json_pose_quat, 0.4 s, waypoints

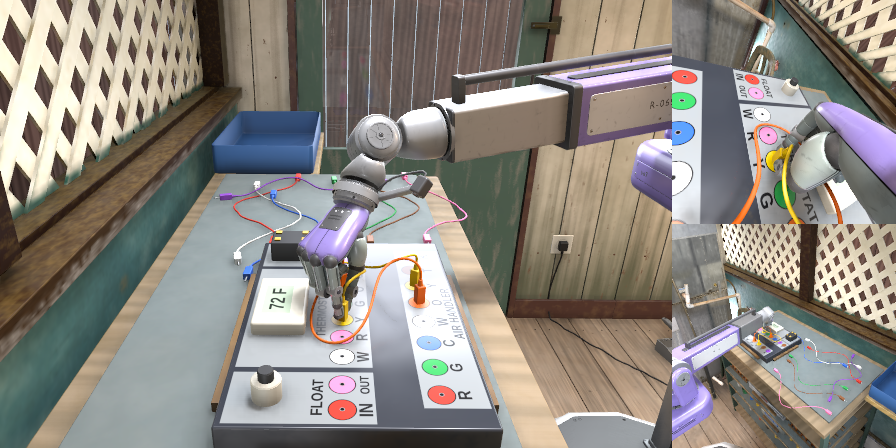R 714 279 72, -9 13 -99, 67 74 3, 0, tips 12 40 120, 17 60 122, 7 33 70, -8 29 65, -17 31 57. Base. Camera 738 908 467, -2 -92 -40, -100 2 0
{"arm": {"position": [0.714, 0.279, 0.072], "rotation": [0.065, -0.356, -0.931, -0.043], "gripper": 0.000, "thumb": [0.012, 0.040, 0.120], "index": [0.017, 0.060, 0.122], "middle": [0.007, 0.033, 0.070], "ring": [-0.008, 0.029, 0.065], "little": [-0.017, 0.031, 0.057]}, "base": [0.000, 0.000, 0.000]}

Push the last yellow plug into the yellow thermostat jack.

{"arm": {"position": [0.713, 0.279, 0.061], "rotation": [0.065, -0.356, -0.931, -0.041], "thumb": [0.022, 0.079, 0.095], "index": [0.025, 0.018, 0.097], "ring": [-0.008, 0.029, 0.064], "little": [-0.016, 0.031, 0.058]}}
